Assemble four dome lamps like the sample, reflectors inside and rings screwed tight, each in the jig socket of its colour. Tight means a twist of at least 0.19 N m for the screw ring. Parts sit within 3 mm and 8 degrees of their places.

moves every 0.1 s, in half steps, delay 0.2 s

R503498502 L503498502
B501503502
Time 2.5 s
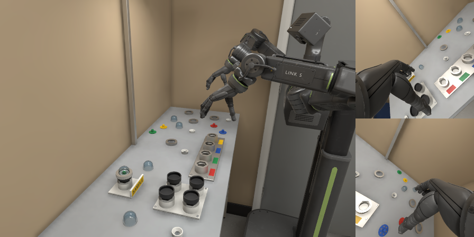C522 R552579543500600500407500538081t513490603i518589604m503590605r489590602l476588586e609524602 L537575439500600500593500462080t513510603i518411604m503410605r489410602l476412586e624542396

B503512508
R501500498 L501500498 B506523515
B510534522
B512543528
B513551532
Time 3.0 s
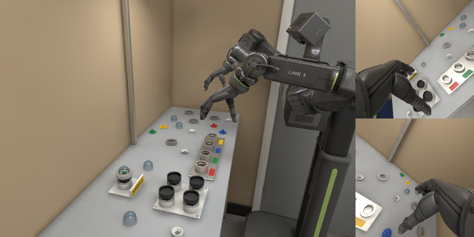C522 R547578536500600500406500535081t513490603i518589604m503590605r489590602l476588586e604524596 L536574431500600500594500465080t513510603i518411604m503410605r489410602l476412586e624542391

B514556535
B515557537
B514556537
B513553534
B512547530
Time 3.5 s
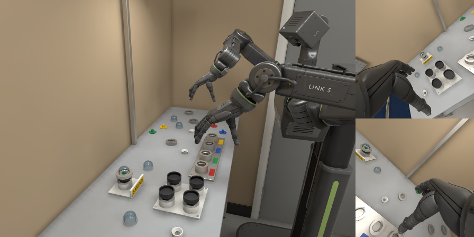C522 R528579496500600500403500523081t513490603i518589604m503590605r489590602l476588586e578524567 L530575391500600500597500477080t513510603i518411604m503410605r489410602l476412586e622542365

B511539525
B508529519
B505517512
hold
hold
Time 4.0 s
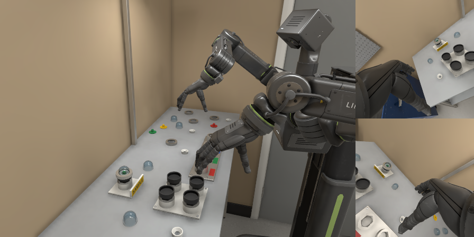C522 R517579466500600500401500514081t513490603i518589604m503590605r489590602l476588586e559524539 L529575362500600500599500486080t513510603i518411604m503410605r489410602l476412586e624542343

hold
hold
hold
hold
hold
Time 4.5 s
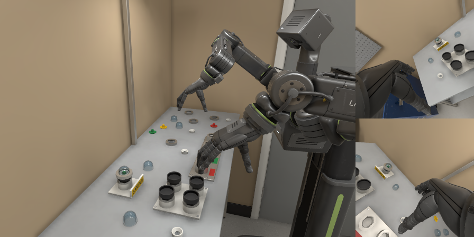C522 R517579466500600500401500513081t513490603i518589604m503590605r489590602l476588586e557524537 L529575362500600500599500487080t513510603i518411604m503410605r489410602l476412586e624542341

hold
hold
hold
hold
R502498501 L502496501
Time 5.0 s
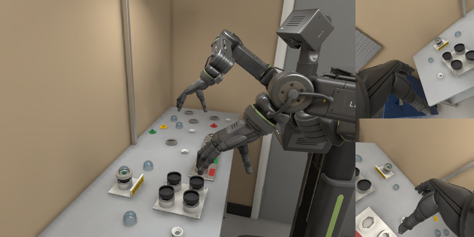C522 R517579466500600500401500513081t513490603i518589604m503590605r489590602l476588586e557524537 L529575362500600500599500487080t513510603i518411604m503410605r489410602l476412586e624542341

R503488502e500490500 L503488502e498490499
R503474502e500476500 L503474502e500476500
R503458502e500460500 L503458502e500460500
R503444502e501450498 L503444502e497452500
R503438502e501446498 L503436502e496450499
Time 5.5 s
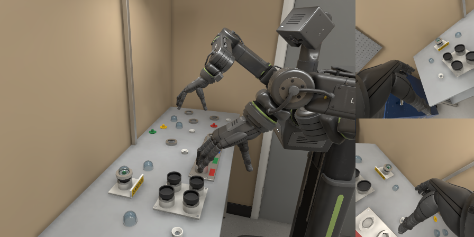C522 R517576466500600500401500513081t513490603i518589604m503590605r489590602l476588586e557522537 L529572362500600500599500487080t513510603i518411604m503410605r489410602l476412586e624541341

R503440502e500448500 L502440501e497448498
R502444501e498448499 L502442501e498448499
R502448501e498448499 L502446501e498448499
R502446501e500448497 L503446502e500448500
R503448502e500448500 L503448502e500448500
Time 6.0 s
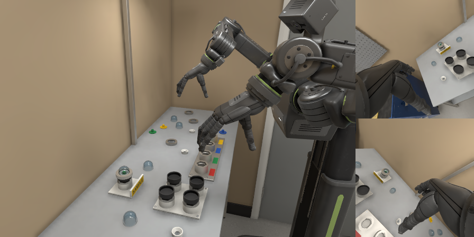C522 R517563466500600500401500513081t513490603i518589604m503590605r489590602l476588586e558511537 L529560362500600500599500487080t513510603i518411604m503410605r489410602l476412586e624530341

R503446502e500448500 L503446502e500448500
R503448502e498448499 L503448502e498448499
R503450502e498448499 L503450502e500448500
R503460502e497452498 L503458502e500448500
R503474502e497466498 L502472501e500462500
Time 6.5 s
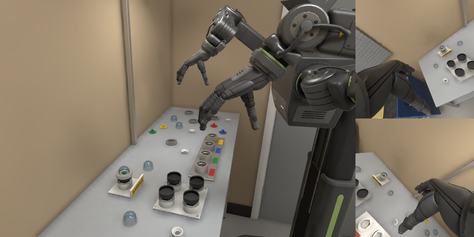C522 R517552466500600500401500513081t513490603i518589604m503590605r489590602l476588586e558499537 L529548362500600500599500487080t513510603i518411604m503410605r489410602l476412586e624518341

hold
hold
L503496502
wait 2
Lm500501500
Li498500500m500513500r500507501l500501501
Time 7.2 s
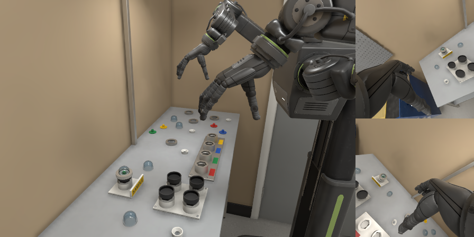C522 R517548466500600500401500513081t513490603i518589604m503590605r489590602l476588586e557493537 L529544362500600500599500487080t513510603i518411604m503410605r489410602l476412586e624511341

Li497500500m500540488r500532497l501517506
Li496500500m501547471r501553476l505544499
Li497500500m502536460r502547460l506553476
Lm502516469r501524458l504536460
Li499500500
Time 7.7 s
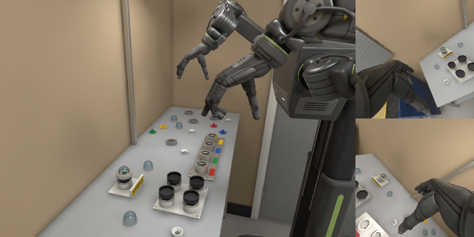C522 R517548466500600500401500513081t513490603i518589604m503590605r489590602l476588586e557493537 L529544362500600500599500487065t513510603i514411604m504455586r491454591l480443590e624511341

Lm500501495r500500493l500499485
Lr501500498l500500496
L500508510500504500500t500495501i500506501m500500499r501500498l501500498
L495524524500508500500t500489501i500511501
L488548543500516500500t500488501i500511501
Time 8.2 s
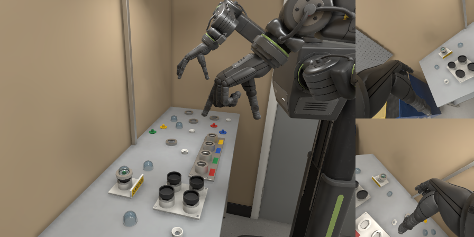C522 R517548466500600500401500513081t513490603i518589604m503590605r489590602l476588586e557493537 L529544362500600500599500487060t513511603i513411604m505463563r492466558l482467552e624511341

L482572559500522500500t500494500l500500499
L478594571499530502500t500495500i500504500
L475614581499534502500t500496500i500505500
L474626585500536500500t500491500i500510500m500500498r500500498l500500498
L474634585502536501500t500499500i499500500m500501500r499500500l501500500
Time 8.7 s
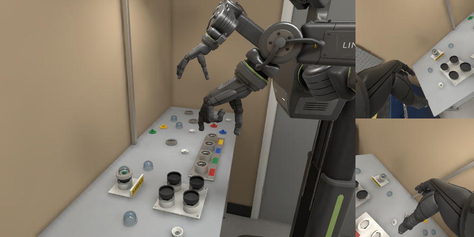C522 R517548466500600500401500513081t513490603i518589604m503590605r489590602l476588586e557493537 L525558372500600500596500472041t513498604i513424605m505463563r492466555l482467550e618513339

L475640584502536501500m500500501l500500501
L475642581502536501500i500495500m500500501r500500501l500500501
L477640575499534502500
L481636566499532502500
L486624556499528502500
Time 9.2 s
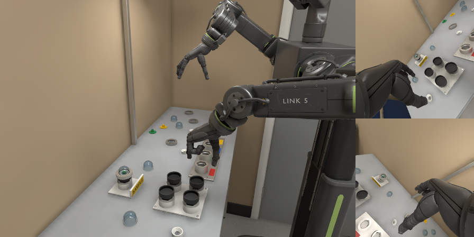C522 R517548466500600500401500513081t513490603i518589604m503590605r489590602l476588586e557493537 L519588390501600500585500447038t513496605i512426605m505463563r492466555l482467550e599525335

R503498502 L488610546500524503500
L492592534500518503500
L494574525500514500500
L497554518500510500500
L499536512
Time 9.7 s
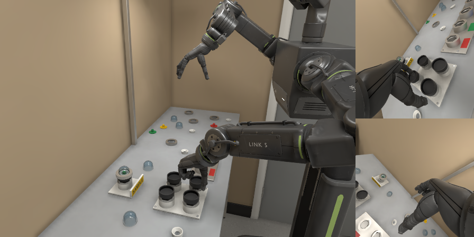C522 R517548466500600500401500513081t513490603i518589604m503590605r489590602l476588586e557493537 L515614400500600500573500432039t513496604i513425605m505463563r492466555l482467550e584543336

L501518506499502502500
hold
hold
hold
L502500501
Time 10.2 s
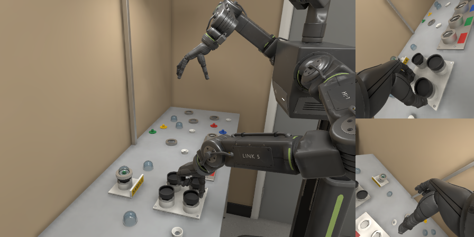C522 R517548466500600500401500513081t513490603i518589604m503590605r489590602l476588586e557493537 L514620402500600500571500429039t513496604i513425605m505463563r492466555l482467550e581548338

hold
L500506503
L500516503
L499526502
L499530502
L500526503
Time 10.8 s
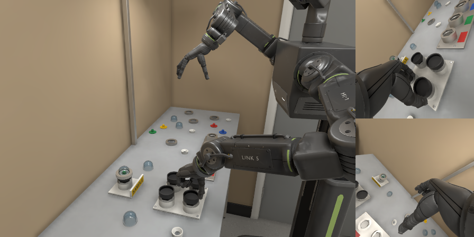C522 R517548466500600500401500513081t513490603i518589604m503590605r489590602l476588586e557493537 L514622402500600500571500429039t513496604i513425605m505463563r492466555l482467550e580549338

L503520502
L503510502
L503504502
hold
hold
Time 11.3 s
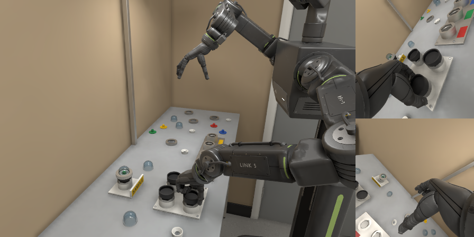C522 R517548466500600500401500513081t513490603i518589604m503590605r489590602l476588586e557493537 L514627402500600500571500429039t513496604i513425605m505463563r492466555l482467550e579552339

L502498501
hold
Rm500499500
Ri498500500m500487500r500493501l500499501
Ri497500500m500460488r500468497l501483506
Ri496500500m501453471r501447476l505456499
Ri497500500m502464460r502454458l506447476
Rm502484468r501476461l504464460
